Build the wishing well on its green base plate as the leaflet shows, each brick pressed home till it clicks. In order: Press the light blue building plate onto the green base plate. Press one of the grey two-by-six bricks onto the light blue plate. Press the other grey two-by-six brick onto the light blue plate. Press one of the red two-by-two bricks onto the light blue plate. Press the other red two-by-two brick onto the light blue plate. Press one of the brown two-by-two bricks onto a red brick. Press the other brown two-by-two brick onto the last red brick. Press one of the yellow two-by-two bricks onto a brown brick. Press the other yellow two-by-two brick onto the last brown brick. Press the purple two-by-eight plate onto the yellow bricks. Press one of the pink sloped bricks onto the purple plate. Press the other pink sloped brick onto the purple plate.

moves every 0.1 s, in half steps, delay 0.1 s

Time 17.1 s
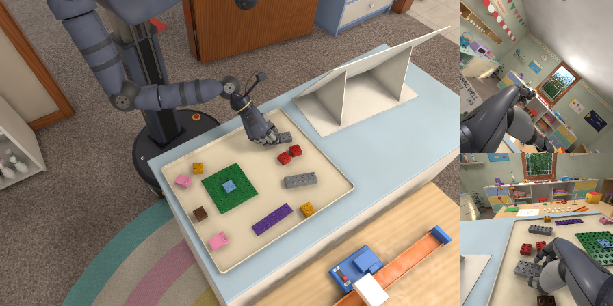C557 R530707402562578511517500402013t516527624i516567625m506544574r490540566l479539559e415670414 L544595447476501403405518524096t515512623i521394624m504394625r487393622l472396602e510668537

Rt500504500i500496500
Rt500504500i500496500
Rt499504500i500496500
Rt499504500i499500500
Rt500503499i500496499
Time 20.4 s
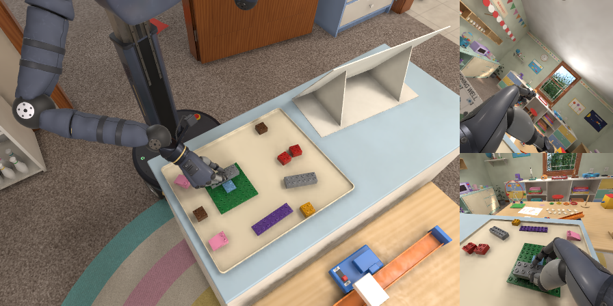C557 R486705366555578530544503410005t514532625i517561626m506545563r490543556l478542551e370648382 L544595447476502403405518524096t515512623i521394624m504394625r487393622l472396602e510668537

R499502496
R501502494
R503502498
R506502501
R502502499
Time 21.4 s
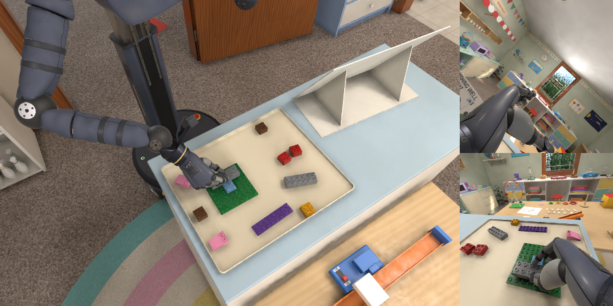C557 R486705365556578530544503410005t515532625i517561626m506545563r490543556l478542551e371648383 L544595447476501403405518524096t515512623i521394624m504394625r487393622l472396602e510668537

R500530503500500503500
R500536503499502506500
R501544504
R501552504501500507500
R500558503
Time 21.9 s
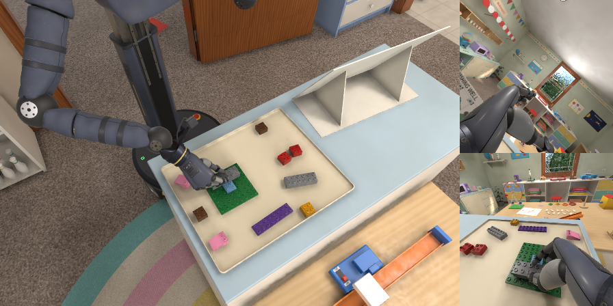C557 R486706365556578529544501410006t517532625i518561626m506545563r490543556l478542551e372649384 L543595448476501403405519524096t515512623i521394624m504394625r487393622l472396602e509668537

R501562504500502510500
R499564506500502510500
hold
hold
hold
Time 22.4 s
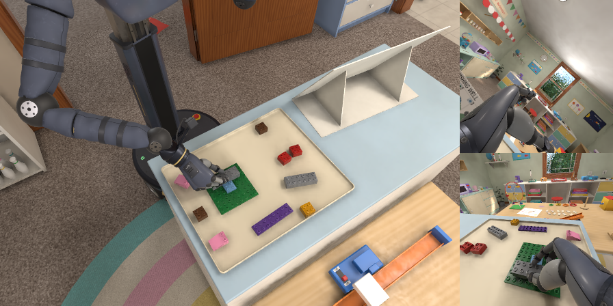C557 R486706365556578528545500411006t518531625i519560625m506545563r490543556l478542551e372649384 L543595449476501403405519524096t515512623i521394624m504394625r487393622l472396602e509668537

hold
R501530504505502506500t498515495i500487495m500500501e502504503
R500502503505502504500t498503498i499498498m500499505r500499502l501499503e494492495
R500496500t497489500i497511500m500498508r500498507l501497505e493494498
R501494502502502499500t498485500i498516500m500500506r500498509l500498504e500498500
R504486502t498483501i497518501m500501504
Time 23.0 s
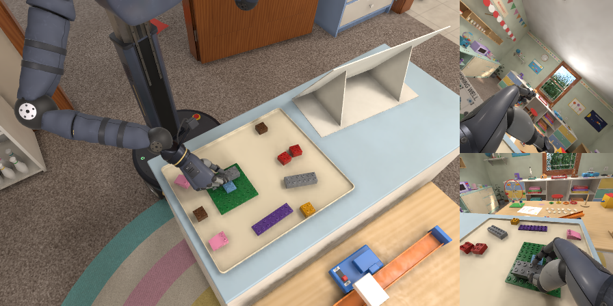C557 R486706365555578530544503410007t516530624i517562624m506544568r490541559l479540554e371648382 L545596447476502403404518524096t515512623i521394624m504394625r487393622l472396602e510668537

R516478501500504500500t500491500i499508500m500500504r500500504l500500502
R543474497500508500500t500497500i499502500m500499504 L502502499
R570474496499510498500t500501500i500499500
R590476496499514498500t500501500l500500502
R600478496499518498500
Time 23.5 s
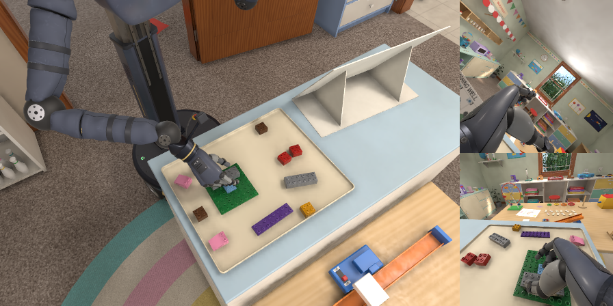C557 R495701364558577527539503408030t515516625i515578625m506543574r490540566l478539557e378651383 L544595447476502403405518524096t515512623i521394624m504394625r487393622l472396602e510668537

R605482495498518497500 L500500503
R605488495498518497500l501500501e610518524
R599496497499516498500
R589500497499514498500
R572504498496514498500
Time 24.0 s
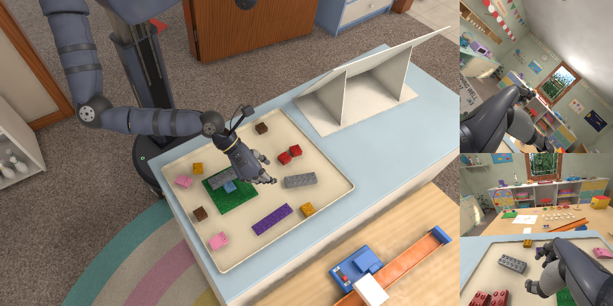C557 R523696362563576517525502403029t515516624i515577625m506543574r490540566l479539559e407657389 L544595447476502403405518524096t515512623i521394624m504394625r487393622l472396602e510668537

R554508498496510498500
R534512499499506498500
R517512499
hold
hold
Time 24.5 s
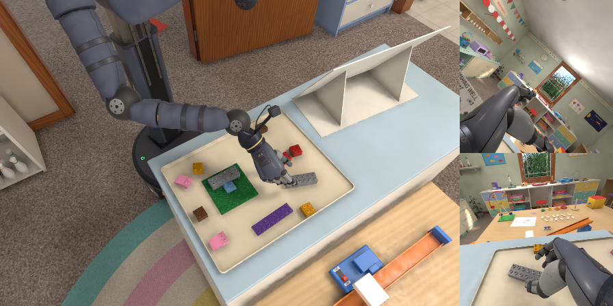C557 R537699362564576511517500401029t515516624i515577625m506543574r490540566l479539559e422657395 L544595447476502403405518524096t515512623i521394624m504394625r487393622l472396602e510668537

R500502500
R500502500
hold
hold
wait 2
R512516503500502500500t500505500i500495500
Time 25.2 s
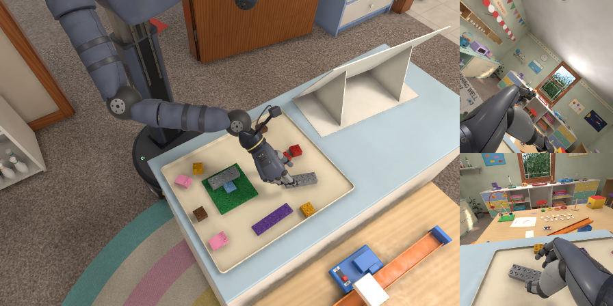C557 R537699362565575511517500401029t515516624i515577625m506543574r490540566l479539559e422657395 L544595447476502403405518524096t515512623i521394624m504394625r487393622l472396602e510668537

R526532505
R529534505t500505500i500495500
R525530503t500504500i500495500
R517520502t500504500i500495500
R508510501t500504500i500495500
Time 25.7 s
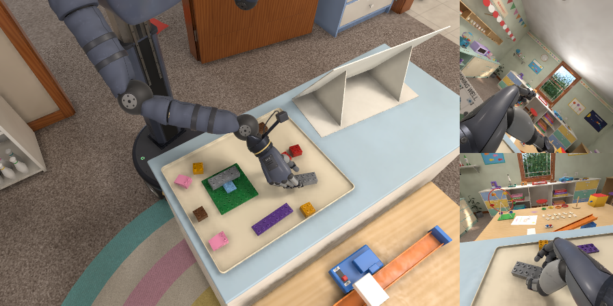C557 R543706362565575511516500401020t515522625i515572625m506543574r490540566l479539559e430656400 L544595447476502403405518524096t515512623i521394624m504394625r487393622l472396602e510668537

R504504502t500505500i500495500
Rt500505500i500495500
Rt500505500i500494500
Rt500505500i501494500
Rt500505500i501494500
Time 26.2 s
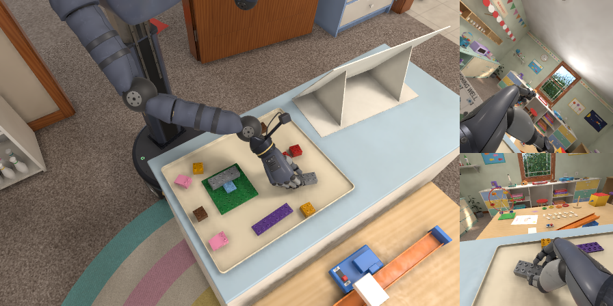C557 R544707363565575510516500401009t515529625i515564626m506543574r490540566l479539559e432655401 L544595447476501403405518524096t515512623i521394624m504394625r487393622l472396602e510668537

Rt500505500i501494500
Rt500503499i500496499
Rt500507498i501492497m500500498r500500498l500500499
Rt500508497m500500497r500500497l500500498
Rt500509497i501491497m500500497l500500497
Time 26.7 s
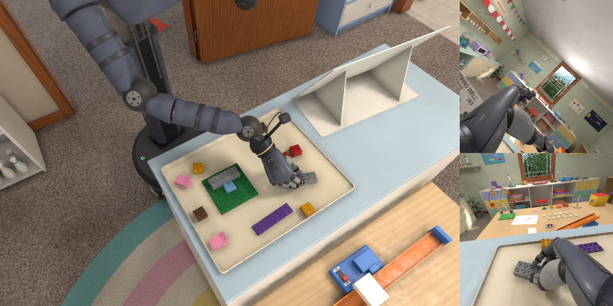C557 R544707363565575510516500401005t515531625i516560626m506543574r490540566l479539559e432655401 L544595447476501403405518524096t515512623i521394624m504394625r487393622l472396602e510668537

Rt500510497i501489497m500500497r500500497
Rt501511497i502488496m500500497r500500497l500500498
R497500500t501509498i502491497m500500497r500500497l501501498
R493492498t500507498i501492497m500500497r500500497l501501498
R484482495500498500500m500500497r500500497l500501498e476500478
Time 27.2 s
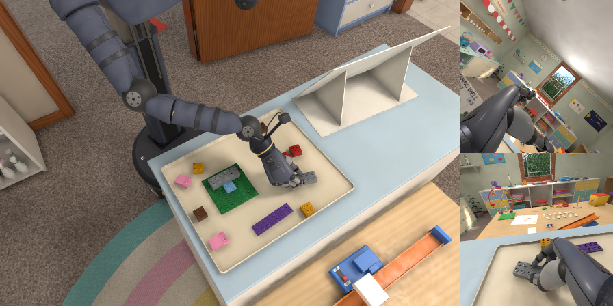C557 R544707363565576510516500401005t515531625i516560626m506544569r490540561l479540555e432656401 L544595447476501403405518524096t515512623i521394624m504394625r487393622l472396602e510668537

R460474488500492500500m500500497r500501498l500500498
R434472480502486499500i501493498l500501498
R410478476502480499500t501510497i502491497m500501498r499501499
R399482474502478499500t501511497i502490497m500501498r499501498l500501499
R395486472502478499500t501513496i502488496m500501498l500501499e386472441
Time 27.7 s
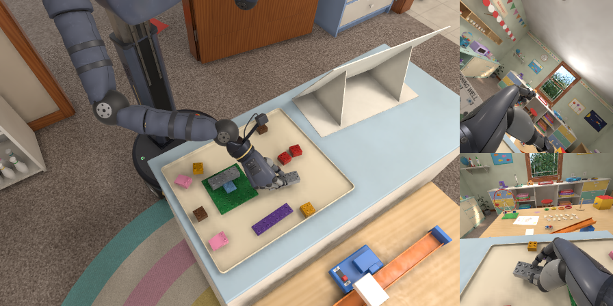C557 R527701358563575518527500404006t515531624i516560626m507544565r490541558l479541552e414656391 L544595447476501403405518524096t515512623i521394624m504394625r487393622l472396602e510668537

R396490474502478499500t501514496i501486495r500501498e390458443
R402498475502478499500t502516495i502485494m500500499r500501499l500500499
R412504477502480499500t502517495i503484494r500501499
R427510481500484500500
R445514484500488500500
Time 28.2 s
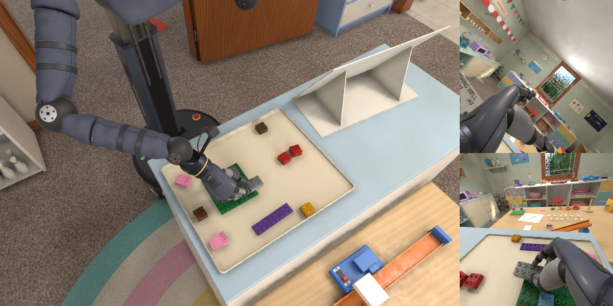C557 R501700352559575530545500410006t515531625i516560626m507545563r490543556l478542551e387647378 L544595447476501403405518524096t515512623i521394624m504394625r487393622l472396602e510668537

R468514492503492500500t501514496i501486495
R486512495t501509497i500491497
R495508496500498500500t500508498i500493498
R497504500t501508498m500500501r500500501l500500501
hold
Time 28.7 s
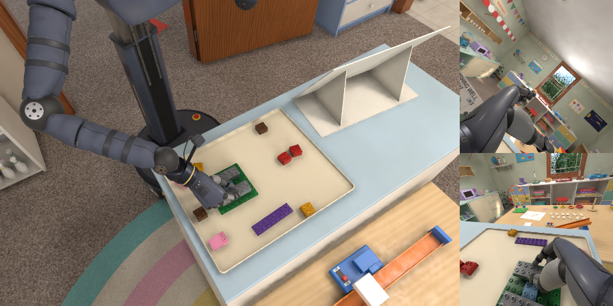C557 R494703350558575533549501413006t515531624i515560626m507545563r490543556l478542551e381642375 L544595447476502403405518524096t515512623i521394624m504394625r487393622l472396602e510668537

hold
hold
R503504500500502503500
R503508500498504504500
R501508502498502504500
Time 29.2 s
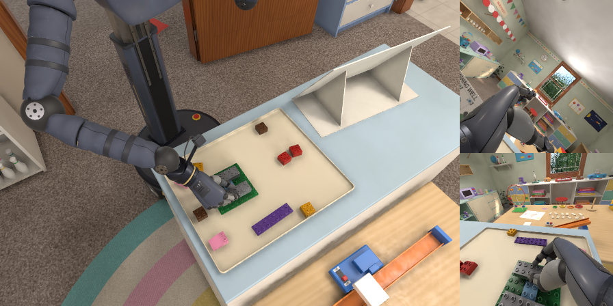C557 R495704351557575533548501412006t515531624i515560626m507545564r490543557l478542552e381642375 L544595447476502403405518524096t515512623i521394624m504394625r487393622l472396602e510668537

hold
R501502502
R500502503
R497502502
R494502502
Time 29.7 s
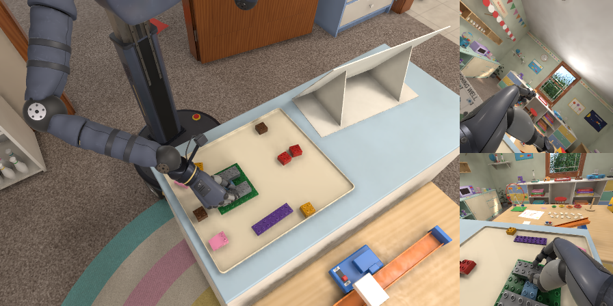C557 R495705351556576532548501412006t515531624i515561626m507545564r490543557l478542552e382643376 L544595447476501403405518524096t515512623i521394624m504394625r487393622l472396602e510668537

R497502502t501509498i502490497l501500500
R502502503t501510497i502489496r500500499
R503502500t500507498i501492497
R502504499t500509497i501491497
R500512497t500507498i501492498m500500499
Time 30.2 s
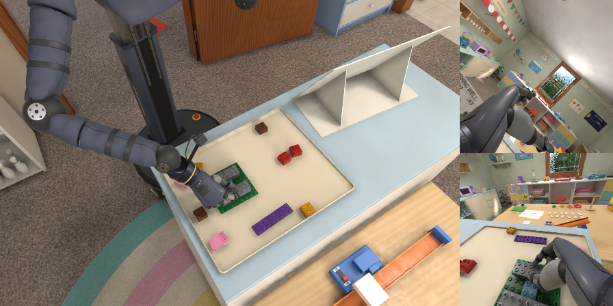C557 R494705351556576532548501412006t516531625i516560625m507545564r490542556l478542552e381643376 L544595447476501403405518524096t515512623i521394624m504394625r487393622l472396602e510668537

R499520498498500501500t500510497i501491497
R500528500t500512497i501490497
R500536500499500506500t500514496i502489496l500500499
R500542500t500516496i502488496r500501499
R498550501501502507500t499517495i501486495
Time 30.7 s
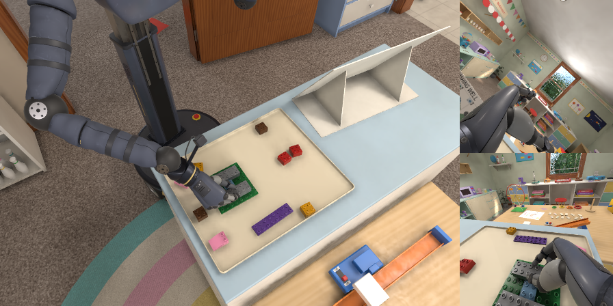C557 R494706351556576531548500412007t518529625i517558625m507545563r490542556l478542551e382644376 L543595448476501403405519524096t515512623i521394624m504394625r487393622l472396602e510668537

R500556503t499518495i501486495
R500562503499502508500
Rt499519494
hold
hold
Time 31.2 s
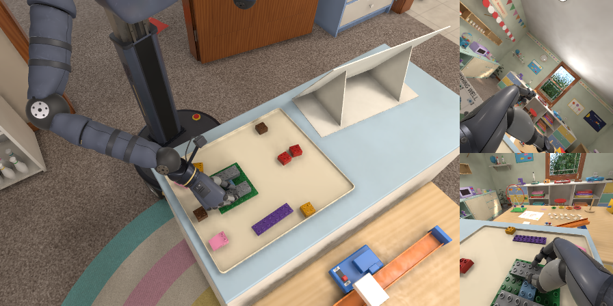C557 R494707350557576530548499412007t519528625i518557625m507545563r490543556l478542551e383645377 L542595449476501403405519524096t515512623i521394624m504394625r487393622l472396602e509668537

R498528504502500506500t497517495i500490496m500500501r500500501l500500501
R498502504504500502500t497506498i499502499m500499505r500499502l500500503
R501496502t497492500i498514500m500501507r500498505l501498506
R501494502t497487500i498518500m499499509r500498508l501498507
R502486506t497485501i498518501r500498507
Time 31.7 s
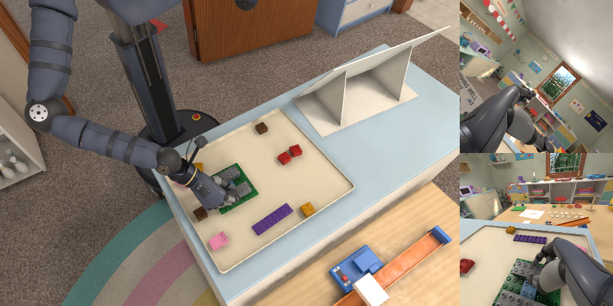C557 R495706351556576532548501412013t517527624i516566625m507545569r490541560l478540555e382644376 L544596447476502403405518524096t515512623i521394624m504394625r487393622l472396602e510668537

R511480511t499492500i499508500m500499504r500499505l500499503
R527478522500498500500t500498500e515498496
R544478534500496500500
R561476546500494500500
R571478556500494500500
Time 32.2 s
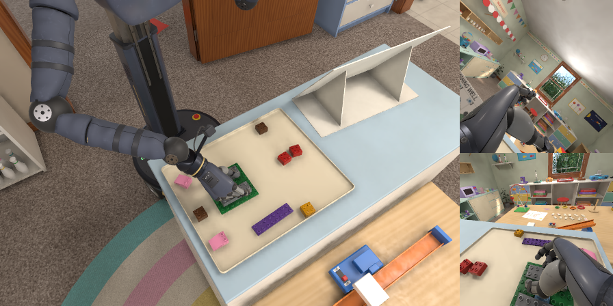C557 R500701356556576533549501413029t515516624i515578625m506543574r490540566l478539559e384644376 L544595447476502403405518524096t515512623i521394624m504394625r487393622l472396602e510668537

R573482562499494498500
R572486561497494500500
R566490553498494501500e559510515
R560496545500494500500e555506513
R547504537e545510516
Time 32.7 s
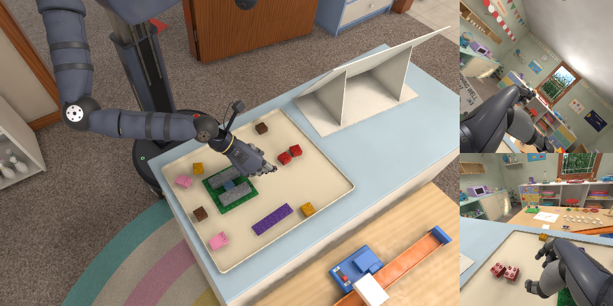C557 R521696373553577535555500416029t515516624i515578625m506543574r490540566l478539559e400650380 L544595447476502403405518524096t515512623i521394624m504394625r487393622l472396602e510668537

R536508530499498498500
R522508518
R510508510
R505504504500500500500
R501502502
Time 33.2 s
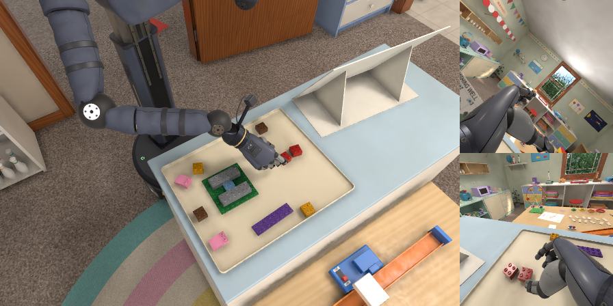C557 R528699378553577536556500417029t515516624i515578625m506543574r490540566l478539559e408652384 L544595447476501403405518524096t515512623i521394624m504394625r487393622l472396602e510668537

hold
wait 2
R511516507t500506500i500496500
R521534514500498500500
R525536516t500505500i500496500
R521528514t500504500i500496500
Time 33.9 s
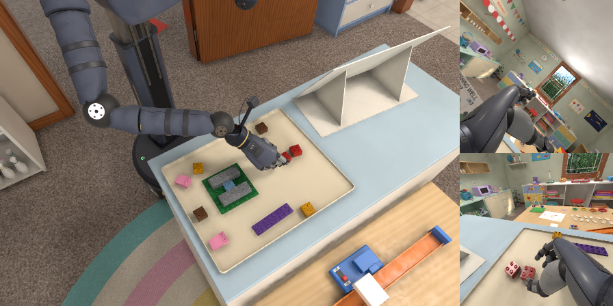C557 R531702380553577536557500418023t515520624i515575625m506543574r490540566l478539559e411653386 L544595447476502403405518524096t515512623i521394624m504394625r487393622l472396602e510668537

R513520510t500504500i500496500
R506512505t500504500i500496500
R504506502t500504500i500496500
Rt500504500i500496500
Rt500505500i500496500
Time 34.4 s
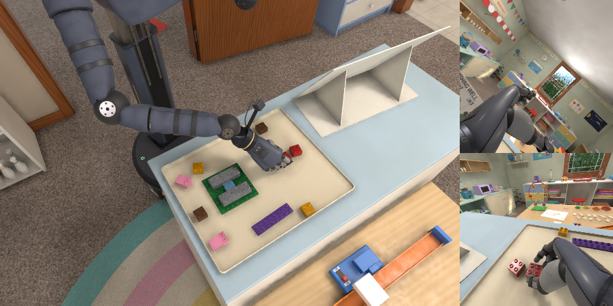C557 R534707382553577537557500418015t515526625i515569625m507543574r490540566l478539559e416655390 L544595447476502403405518524096t515512623i521394624m504394625r487393622l472396602e510668537

Rt500505500i500496500
Rt500504500i500496500
Rt500505500i500496500
Rt499505500i500496500
Rt499505500i500498500
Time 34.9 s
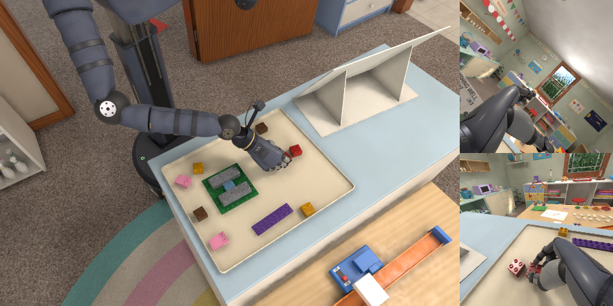C557 R534707382553577536557500418006t516533625i515564625m507543574r490540566l478539559e416655390 L544595447476501403405518524096t515512623i521394624m504394625r487393622l472396602e510668537

Rt500504499i501496499
Rt501509497i502490497m500500498r500500498l501500498
Rt501514494i502484494m500500497r500500497
Rt501515494m500500497r500500497l501501497
R498500501m500500497r500500497
R497494500501502502500m500500497r500500497l500500498
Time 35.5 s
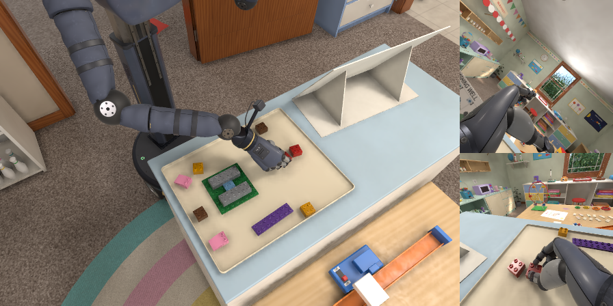C557 R534707382553577536557500418004t515533625i515563625m507544571r490540563l479539557e416655390 L544595447476502403405518524096t515512623i521394624m504394625r487393622l472396602e510668537

R493486498501506502500m500500497r500500497l500500498
R488482494501516502500t501511497i502490497m500500497r500500497l500500498
R482484493504524502500t500507498i501493498m500500497r500500497l500501498
R478482492504532502500t500508498m500500497r500501498l500501498e482522519
R474482490504536502500t500509497i501491497m500500497r500501498l500501498
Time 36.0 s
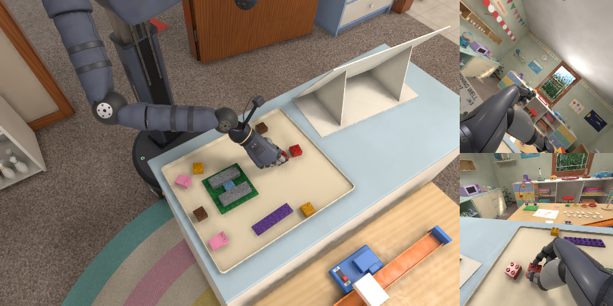C557 R531704381556577530545503411005t515534624i515563625m507544566r490540559l479540553e413658392 L544595447476501403405518524096t515512623i521394624m504394625r487393622l472396602e510668537

R471484489504538502500t501511497i502489497
R470486488504538502500t501513496i502488496m500501498r499501499l500501499
R470488488504536502500t501514495i502486496r499501499l500501499
R471490489504536502500t501516495i502485495
R471490489504538502500r500501499e504512522
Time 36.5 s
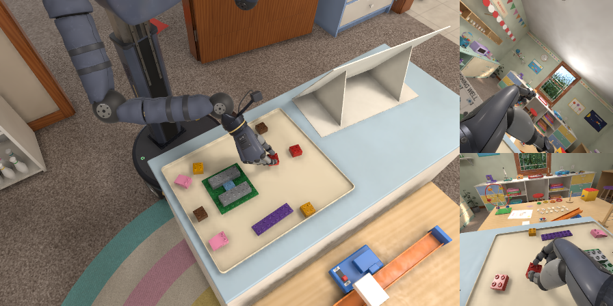C557 R523699377563577512511507401005t515534624i515563625m507545563r490541557l478542551e409664398 L544595447476501403405518524096t515512623i521394624m504394625r487393622l472396602e510668537

R471490489505538504500r500502499
R472490486505538504500
R473492488505538504500
R471494489504538502500
R471494489504536502500
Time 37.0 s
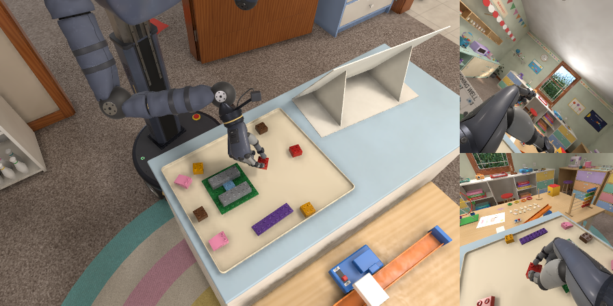C557 R515697372562578493474512404005t515534624i515563625m507545563r490543556l478542551e411667405 L544595447476502403405518524096t515512623i521394624m504394625r487393622l472396602e510668537

R472494486505536504500e518500514
R472494486505538504500e521498511
R471496485504538502500
R472498486504538502500
R472498486505538504500
